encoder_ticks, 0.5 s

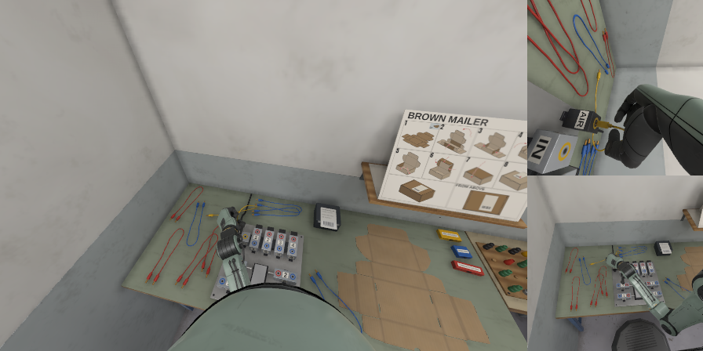R joints -29 -8 113 -17 -46 -42, 566 183 112, 67 -36 -65, 52 85 5, 7, tips 22 38 129, 24 75 131, 8 52 88, -13 48 79. Torso joints 771. Base. Head 7 46. Camera 110 9 893, 69 8 -72, 11 -99 0
1721,1957,3335,1857,1521,1575,7,22,38,129,24,75,131,8,52,88,-13,48,79,771,0,0,2048,2123,2570

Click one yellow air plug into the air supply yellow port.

1720,1956,3328,1854,1528,1579,0,22,44,129,24,65,131,8,52,90,-13,48,80,771,0,0,2048,2123,2571
